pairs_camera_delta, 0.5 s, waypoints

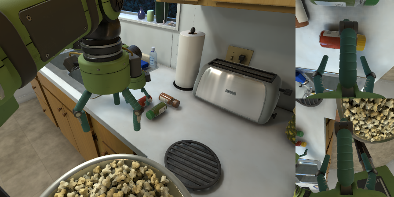R -72 47 365, 1 82 57, 2 57 -82, 102. L -40 6 807, 10 75 65, -23 66 -72, 102. Camera 503, -1 -82 -57

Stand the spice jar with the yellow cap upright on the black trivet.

R: position x=+0 y=+0 z=+0 grip=+1 | L: position x=+0 y=+14 z=+10 rotation rx=+0.0 ry=-0.3 rz=-0.2 grip=-38
